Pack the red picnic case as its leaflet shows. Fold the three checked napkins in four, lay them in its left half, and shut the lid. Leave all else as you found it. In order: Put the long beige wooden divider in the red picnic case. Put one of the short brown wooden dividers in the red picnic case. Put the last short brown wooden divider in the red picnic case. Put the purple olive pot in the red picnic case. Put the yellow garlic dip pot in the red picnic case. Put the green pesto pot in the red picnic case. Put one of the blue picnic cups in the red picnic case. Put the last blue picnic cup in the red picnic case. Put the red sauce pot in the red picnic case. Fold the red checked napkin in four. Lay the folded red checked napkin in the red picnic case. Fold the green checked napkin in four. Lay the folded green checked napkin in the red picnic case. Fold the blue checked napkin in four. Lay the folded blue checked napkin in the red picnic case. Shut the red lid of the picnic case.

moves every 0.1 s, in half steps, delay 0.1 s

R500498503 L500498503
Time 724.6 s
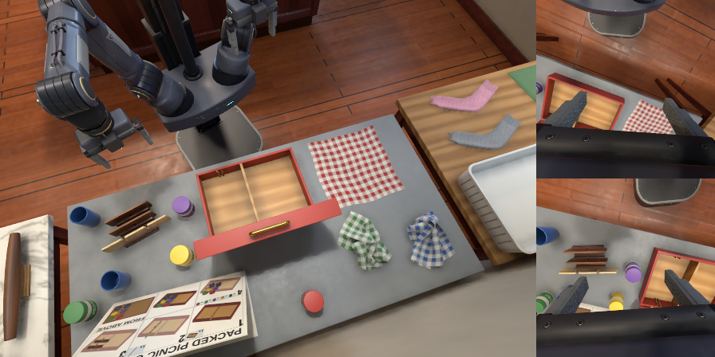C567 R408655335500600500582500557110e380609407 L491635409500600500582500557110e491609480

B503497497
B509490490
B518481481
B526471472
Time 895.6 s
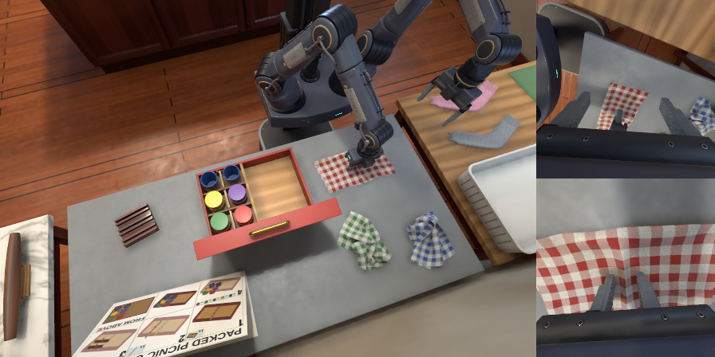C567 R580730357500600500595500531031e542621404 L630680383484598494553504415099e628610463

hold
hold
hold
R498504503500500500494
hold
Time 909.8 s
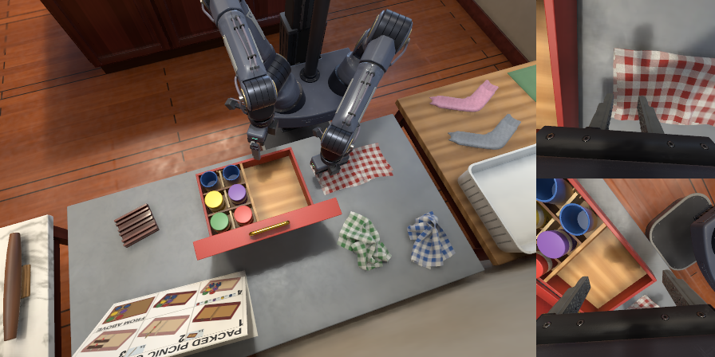C567 R495684359500600500530499595104e469613431 L549721347503600501594497535034e580629408

L502530501
L503526502500500500500
L500518503
L500510503
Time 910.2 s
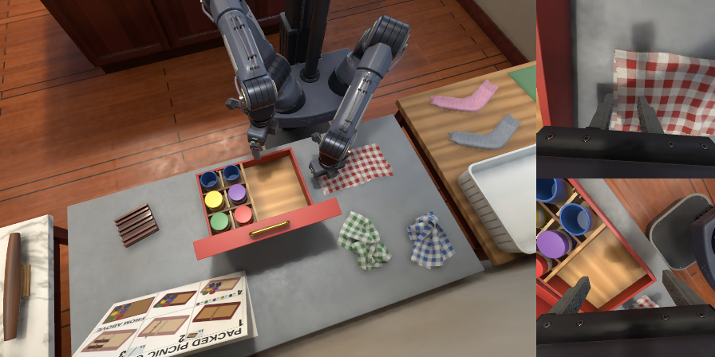C567 R495684359500600501530499595104e469613431 L549728347503600501594496535034e579631407

hold
hold
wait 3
R504498501 L503498502
hold
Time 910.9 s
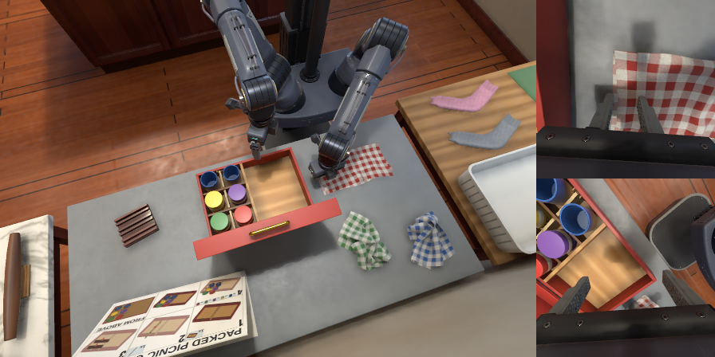C567 R495684358500600501530499595104e470612431 L549728347503600501594497535034e580632407

R503498502
L502498501
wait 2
L503502502
L503504502
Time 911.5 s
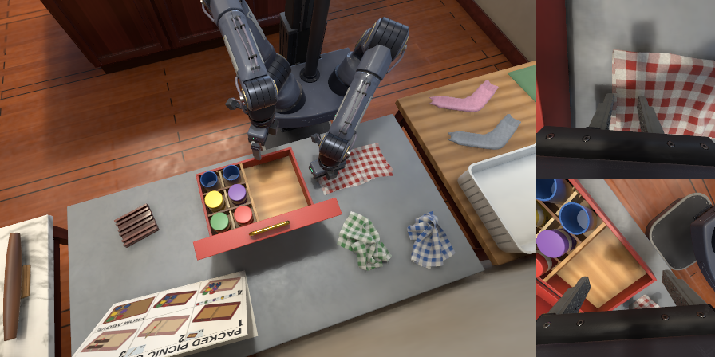C567 R496684358500600501530499595104e470612431 L549729347503600501594497535034e580632407

L503504502
L500504503
L500506503
L500506503
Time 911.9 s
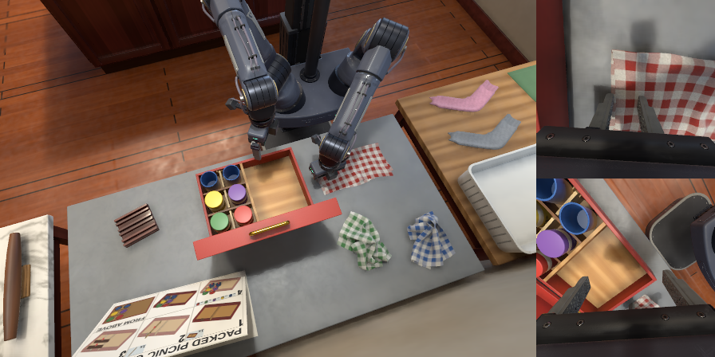C567 R496684359500600500530499595104e470612431 L549729347503600501594497535033e580632406

hold
L503506502500500500495
L505506504
L506506505501500498490
L508504506
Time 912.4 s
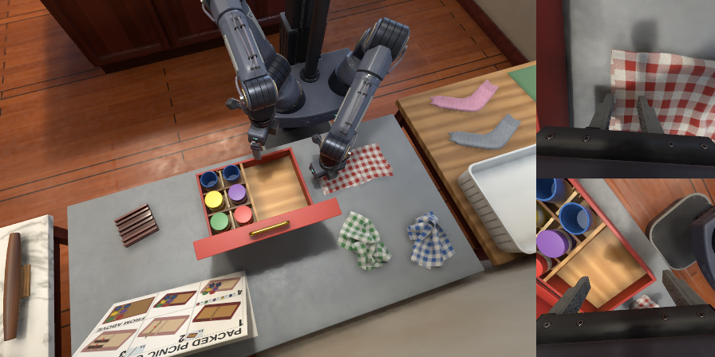C567 R496684358500600501530499595104e470612431 L549730347503600501594497535026e580632406

L511504506501500498492
L511504506
L508504506501500498496
L508504506
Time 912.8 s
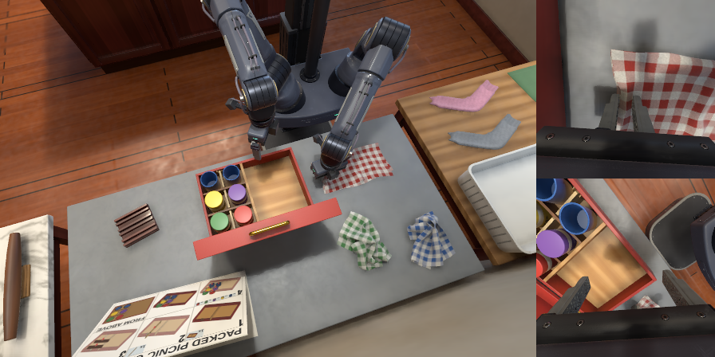C567 R496684358500600500530499595104e470612431 L551730347503600501594497535014e581631407

L508504506500500500495
L509504505
L509504505500500500497
L508504506
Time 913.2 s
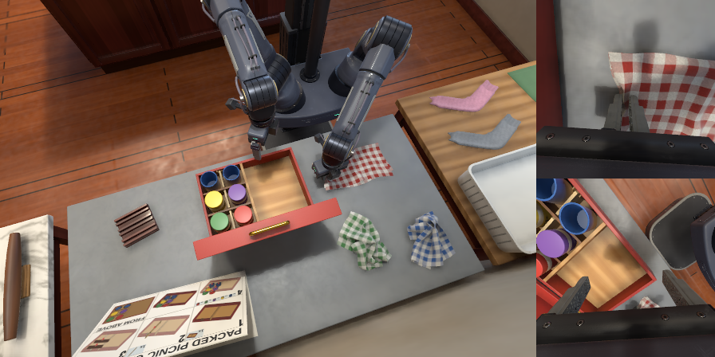C567 R496684358500600501530499595104e470612431 L552730348503600501594497535003e582631407

L508504506500500497495
hold
hold
hold
L505506504
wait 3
